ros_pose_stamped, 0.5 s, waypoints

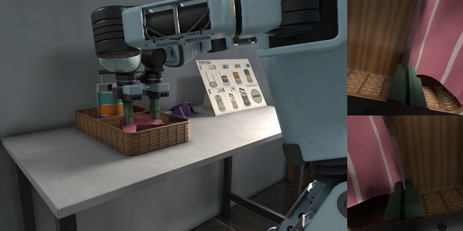R 496 -1 82, 0 -2 -100, 94 -35 1, 3. L 533 105 82, -1 0 -100, -94 35 1, 3. Base. Camera -42 820 304, 48 -85 -22, -87 -49 0
right_pose: {position: {x: 0.4964, y: -0.0012, z: 0.0821}, orientation: {x: 0.820, y: 0.572, z: -0.006, w: 0.008}}
right_gripper: {position: 0.0032}
left_pose: {position: {x: 0.5333, y: 0.1046, z: 0.0824}, orientation: {x: 0.571, y: -0.821, z: -0.005, w: 0.003}}
left_gripper: {position: 0.0030}
base: {forward: 0.0000, left: 0.0000, turn_left: 0.000}

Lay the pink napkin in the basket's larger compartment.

right_pose: {position: {x: 0.5722, y: -0.0299, z: 0.0366}, orientation: {x: 0.820, y: 0.572, z: -0.007, w: 0.011}}
right_gripper: {position: 0.0252}
left_pose: {position: {x: 0.6103, y: 0.0752, z: 0.0366}, orientation: {x: 0.571, y: -0.821, z: 0.000, w: -0.001}}
left_gripper: {position: 0.0250}
base: {forward: 0.0000, left: -0.0001, turn_left: 0.000}
